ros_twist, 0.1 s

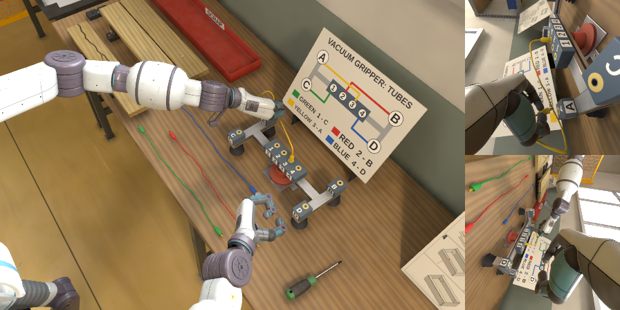R 707 -300 233, 89 -18 -41, 24 97 8, 9, tips 24 37 134, 26 79 135, 9 54 93. L 981 58 147, 80 25 -54, -38 92 -13, 0, tips 26 -43 133, 27 -70 136, 9 -56 78. Camera 321 -635 1229, 32 46 -83, 82 -57 0

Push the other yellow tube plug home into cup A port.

right_twist: {linear: {x: 0.000, y: 0.000, z: 0.000}, angular: {x: 0.00, y: 0.00, z: 0.00}}
right_gripper: {position: 0.010}
right_thumb: {thumb_x: 0.000, thumb_y: 0.000, thumb_z: 0.000}
right_index: {index_x: 0.000, index_y: 0.000, index_z: 0.000}
right_middle: {middle_x: 0.000, middle_y: 0.000, middle_z: 0.000}
left_twist: {linear: {x: 0.000, y: 0.000, z: 0.035}, angular: {x: 0.00, y: 0.00, z: 0.00}}
left_gripper: {position: 0.000}
left_thumb: {thumb_x: 0.000, thumb_y: 0.000, thumb_z: 0.000}
left_index: {index_x: 0.000, index_y: 0.000, index_z: 0.000}
left_middle: {middle_x: 0.000, middle_y: 0.000, middle_z: 0.000}
